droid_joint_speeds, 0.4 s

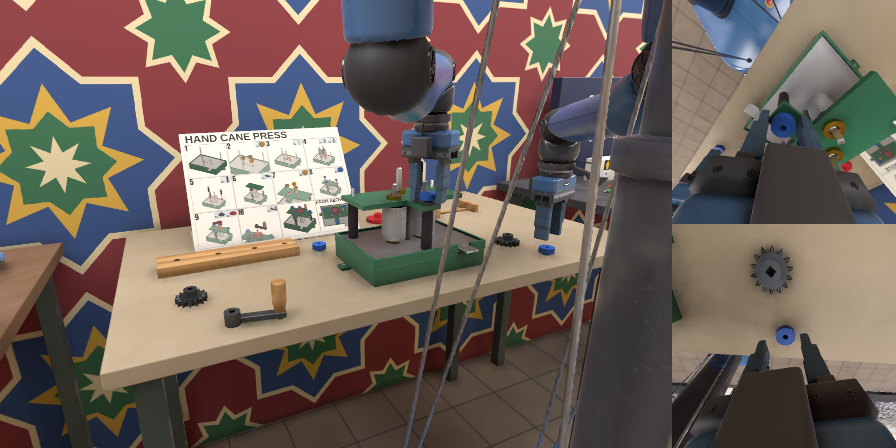R joints 27 -13 93 0 -81 -43, 310 -335 54, -1 0 -100, 26 -96 0, 46. L joints -44 2 97 0 -99 163, 346 -42 158, 0 0 -100, 87 49 0, 42. Torso joints 845. Base. Camera -300 420 337, 88 -37 -29, -39 -92 -2

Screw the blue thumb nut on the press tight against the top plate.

[0.00, 0.00, 0.00, 0.00, 0.00, 0.00, 0.51, 0.00, 0.00, 0.00, 0.00, 0.00, 0.09, 0.74, 0.000, 0.000, 0.000, 0.000]
